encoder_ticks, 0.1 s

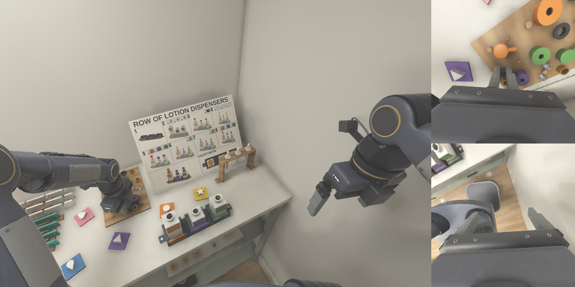R joints 9 -27 5 113 -17 93 -5, 219 -309 312, 0 0 -100, 0 -100 0, 110. L joints -1 37 -7 103 -24 40 86, 463 242 22, 0 0 -100, 95 -30 0, 13. Torso joints 529. Base. Camera 53 -14 697, 71 -13 -69, -17 -98 0
2145,1738,2110,3332,1849,3104,1995,110,2036,2474,1963,3222,1770,2508,3029,13,529,0,0,2048

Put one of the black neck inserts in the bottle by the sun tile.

2145,1738,2110,3332,1849,3104,1995,110,2035,2475,1962,3222,1770,2508,3031,8,529,0,0,2048
